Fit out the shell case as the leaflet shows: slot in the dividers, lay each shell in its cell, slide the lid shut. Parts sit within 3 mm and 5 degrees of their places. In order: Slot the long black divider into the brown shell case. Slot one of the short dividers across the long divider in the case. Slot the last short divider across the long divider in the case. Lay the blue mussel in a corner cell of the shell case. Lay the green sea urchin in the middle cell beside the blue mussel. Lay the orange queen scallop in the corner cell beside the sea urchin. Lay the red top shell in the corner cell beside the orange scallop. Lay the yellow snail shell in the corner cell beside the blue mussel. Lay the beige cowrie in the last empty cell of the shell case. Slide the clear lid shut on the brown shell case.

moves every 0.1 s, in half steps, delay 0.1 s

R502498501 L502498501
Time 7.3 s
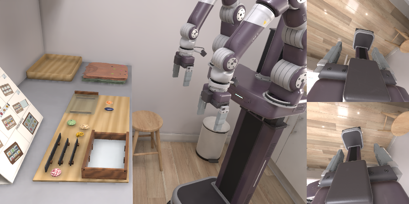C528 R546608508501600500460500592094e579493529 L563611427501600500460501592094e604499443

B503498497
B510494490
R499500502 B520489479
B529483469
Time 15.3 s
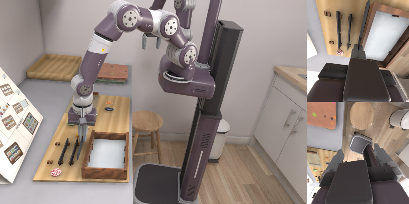C528 R509608632500600499588500547094e533493601 L451650433499600500600501507003e481532452

L582510501
L566514499
L558516501
L543514501
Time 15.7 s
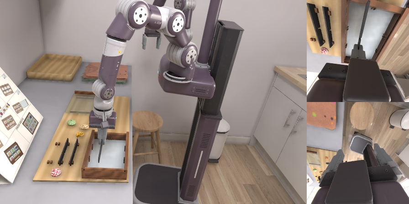C528 R509608632500600499588500547094e533493601 L468652433500600500600500507003e487529448

L523506500
hold
hold
L501498502500502500500
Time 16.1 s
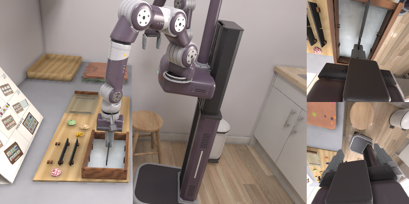C528 R509608632500600499588500547094e533493601 L474654433500600500600500507003e489529447

hold
hold
L500502500
L500506500498500499500
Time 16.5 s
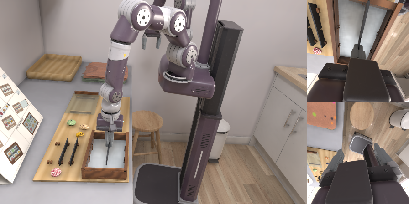C528 R509608632500600499588500547094e533493601 L474654434500600500600500506003e489529447

L498508501
L498510501496500501500
L498510501
L499508502
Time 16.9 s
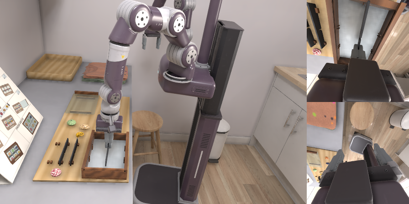C528 R509608632500600499588500547094e533493601 L474656434500600499600500506003e488531447

L501506502
L501504502
L501504502502500501500
L502506501
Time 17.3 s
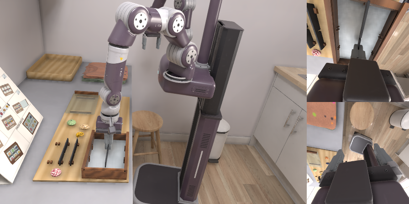C528 R509608632500600499588500547094e533493601 L473658434500600498600500506003e487533447

L502508501504500501500
L501508498504500501500
Re501500498 L502508499e493508488
L502510501
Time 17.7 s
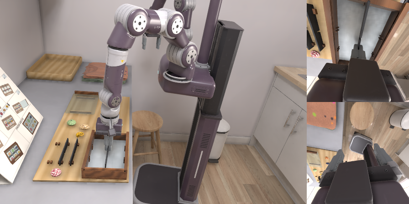C528 R509608632500600499588500547094e533493601 L473660434500600500600500506003e487534445

L502510501
L502512501502500499500
L502510501
L502510501
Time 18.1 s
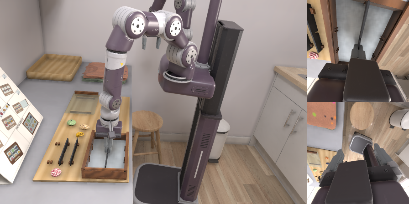C528 R509608632500600499588500547094e533493601 L473662434500600501600500506003e485536444

L502510501
L502510501
L502510501
L502510501
